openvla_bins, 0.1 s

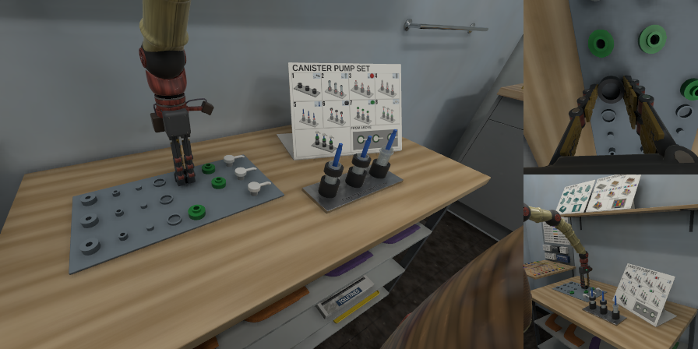R -210 -8 628, -5 81 58, 49 53 -70, 43. Base. Camera 397, 6 -82 -57

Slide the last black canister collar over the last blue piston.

129 122 123 128 128 128 80 128 128 128
